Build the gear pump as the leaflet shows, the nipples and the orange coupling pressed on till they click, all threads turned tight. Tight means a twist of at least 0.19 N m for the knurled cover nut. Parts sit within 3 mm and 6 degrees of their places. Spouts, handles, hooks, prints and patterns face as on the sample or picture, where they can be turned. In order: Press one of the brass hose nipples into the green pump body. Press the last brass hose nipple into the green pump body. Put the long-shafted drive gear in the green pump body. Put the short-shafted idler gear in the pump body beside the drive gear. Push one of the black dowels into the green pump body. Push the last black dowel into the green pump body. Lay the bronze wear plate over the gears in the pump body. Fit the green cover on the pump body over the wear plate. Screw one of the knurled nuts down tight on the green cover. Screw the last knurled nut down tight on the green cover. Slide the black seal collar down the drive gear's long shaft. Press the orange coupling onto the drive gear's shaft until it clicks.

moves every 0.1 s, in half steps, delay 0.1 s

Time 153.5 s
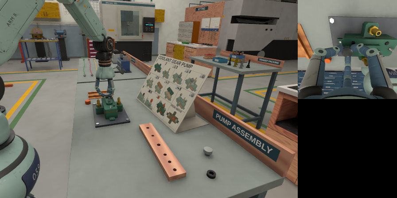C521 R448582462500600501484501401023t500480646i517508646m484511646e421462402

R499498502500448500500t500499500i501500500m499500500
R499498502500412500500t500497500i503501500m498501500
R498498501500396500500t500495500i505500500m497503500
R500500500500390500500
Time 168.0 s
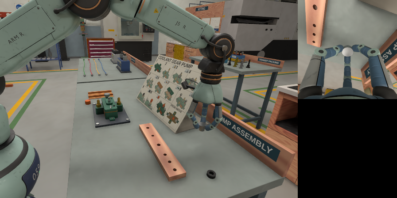C521 R543573379501600500598499521024t500480646i518511646m484510646e460477368

R410496556499494502500
R407500559501494502500
R407500559502494501500
R407498557500494500500
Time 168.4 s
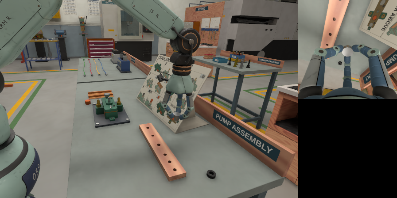C521 R522572392500600501597499525024t500480646i518511646m484510646e447465372

R408498555499494502500
R410498556499494502500
R411500559501494502500
R407500559501494502500
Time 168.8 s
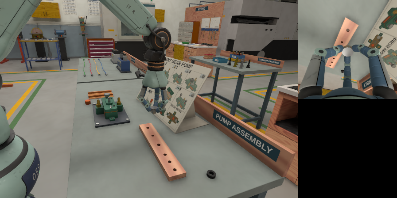C521 R505572402501600500596499529024t500480646i518511646m484510646e438459375

R407498557500494500500
R407498559500494500500
R409498558501494502500
R407500557501494502500m515493492
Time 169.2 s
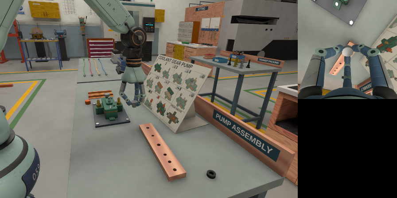C521 R482572417501600500594499534024t500480646i518511646m484510646e426453378

R407500557500494500500
R415506553500494500500
R427514547
R455522530501498502500
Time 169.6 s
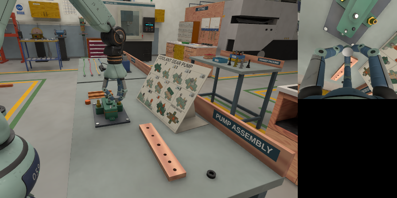C521 R465572428501600500592499538024t500480646i518511646m484510646e421452380

R479524514
R494514505
R500504500
hold
